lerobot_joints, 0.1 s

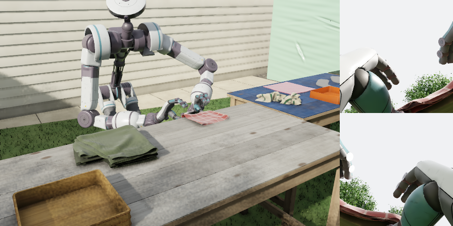R joints 33 14 -40 105 47 33 -43, 665 86 824, 94 34 -6, 6 2 100, 59, tips 21 18 153, 30 97 154, 6 98 155. L joints 55 62 -71 110 80 70 -37, 660 239 822, 96 -26 -7, -7 2 -100, 60, tips 21 -17 154, 30 -98 155, 6 -97 155. Torso joints 370. Base. Camera 2004 -803 1383, -81 48 -33, 52 86 -2
{"right_j1.pos": 33.3, "right_j2.pos": 13.6, "right_j3.pos": -39.9, "right_j4.pos": 105.1, "right_j5.pos": 46.5, "right_j6.pos": 33.1, "right_j7.pos": -43.3, "right_grip.pos": 50, "right_thumb_x.pos": 21.1, "right_thumb_y.pos": 18.0, "right_thumb_z.pos": 153.1, "right_index_x.pos": 29.8, "right_index_y.pos": 97.3, "right_index_z.pos": 154.5, "right_middle_x.pos": 6.2, "right_middle_y.pos": 97.6, "right_middle_z.pos": 154.9, "left_j1.pos": 55.1, "left_j2.pos": 61.6, "left_j3.pos": -70.7, "left_j4.pos": 110.4, "left_j5.pos": 79.7, "left_j6.pos": 69.6, "left_j7.pos": -37.3, "left_grip.pos": 51, "left_thumb_x.pos": 21.3, "left_thumb_y.pos": -16.8, "left_thumb_z.pos": 153.5, "left_index_x.pos": 29.7, "left_index_y.pos": -98.1, "left_index_z.pos": 154.6, "left_middle_x.pos": 6.1, "left_middle_y.pos": -97.2, "left_middle_z.pos": 155.0, "t1.pos": 369.8, "forward.pos": 0.0, "left.pos": 0.0, "turn_left.pos": 0.0}

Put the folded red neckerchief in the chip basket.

{"right_j1.pos": 33.5, "right_j2.pos": 14.0, "right_j3.pos": -40.2, "right_j4.pos": 104.9, "right_j5.pos": 46.5, "right_j6.pos": 33.2, "right_j7.pos": -42.6, "right_grip.pos": 34, "right_thumb_x.pos": 21.1, "right_thumb_y.pos": 28.0, "right_thumb_z.pos": 153.1, "right_index_x.pos": 29.8, "right_index_y.pos": 86.3, "right_index_z.pos": 154.5, "right_middle_x.pos": 6.2, "right_middle_y.pos": 86.6, "right_middle_z.pos": 153.9, "left_j1.pos": 54.9, "left_j2.pos": 61.4, "left_j3.pos": -70.7, "left_j4.pos": 110.2, "left_j5.pos": 79.6, "left_j6.pos": 69.9, "left_j7.pos": -37.1, "left_grip.pos": 35, "left_thumb_x.pos": 21.3, "left_thumb_y.pos": -26.9, "left_thumb_z.pos": 153.5, "left_index_x.pos": 29.7, "left_index_y.pos": -87.1, "left_index_z.pos": 154.6, "left_middle_x.pos": 6.1, "left_middle_y.pos": -86.1, "left_middle_z.pos": 155.0, "t1.pos": 369.7, "forward.pos": 0.0, "left.pos": 0.0, "turn_left.pos": 0.0}
